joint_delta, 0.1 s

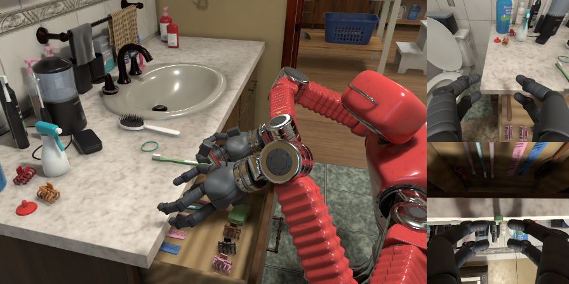R joints 143 -2 -88 95 48 -92 2, 668 147 855, 90 8 -42, -9 100 0, 30, tips 18 -23 130, 18 23 130, -18 23 131, -18 -23 131. L joints 118 74 -40 114 -105 88 -56, 628 420 937, 85 0 -53, 0 -100 0, 62, tips 18 39 147, 18 -39 147, -18 -39 147, -18 39 147. Torso joints 50. Camera 413 917 1392, 23 -82 -52, -96 -27 -1

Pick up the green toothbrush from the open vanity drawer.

R502498461554414480564501t500500500i500500500m500500500r500500500 L500500500500500500500501t500500500i500500500m500500500r500500500
